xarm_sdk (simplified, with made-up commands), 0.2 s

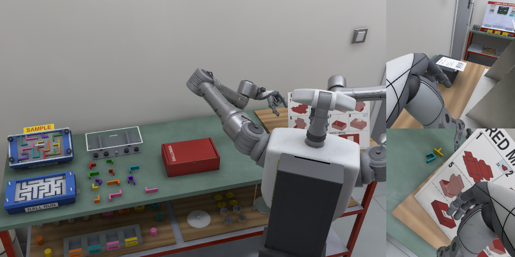R 518 -24 192, -27 -23 -94, 71 61 -35, 59, tips 12 13 134, 25 88 136, 6 89 135, -11 89 131. L 683 173 146, -14 -67 -73, -94 33 -13, 42, tips 12 -11 134, 16 -91 136, 7 -47 80, -11 -44 71. Base. Camera -1180 51 1274, 78 25 -57, 32 -95 1
right.set_servo_cartesian([517.7, -24.1, 191.5, -159.3, -0.1, 130.4])
right.set_gripper_position(485)
right.move_thumb(12.4, 13.1, 134.1)
right.move_index(24.6, 88.4, 135.6)
right.move_middle(6.1, 88.5, 135.0)
right.move_ring(-11.2, 89.3, 131.5)
left.set_servo_cartesian([683.5, 172.9, 145.9, -170.2, -42.5, -116.1])
left.set_gripper_position(343)
left.move_thumb(12.2, -11.5, 134.0)
left.move_index(16.4, -91.5, 135.8)
left.move_middle(7.1, -47.4, 80.1)
left.move_ring(-10.9, -43.6, 71.1)
base.move(0.0, 0.0, 0.0)

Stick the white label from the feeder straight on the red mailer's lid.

right.set_servo_cartesian([517.6, -24.0, 191.5, -159.3, 0.0, 130.4])
right.set_gripper_position(484)
right.move_thumb(12.3, 13.4, 133.9)
right.move_index(24.6, 88.6, 135.6)
right.move_ring(-11.3, 89.5, 131.5)
left.set_servo_cartesian([688.3, 173.4, 142.3, -160.8, -37.1, -124.1])
left.set_gripper_position(233)
left.move_thumb(14.2, -21.4, 134.0)
left.move_index(16.5, -81.5, 135.8)
left.move_middle(7.1, -47.4, 80.0)
left.move_ring(-10.9, -42.8, 71.3)
base.move(-0.2, 0.1, 0.0)
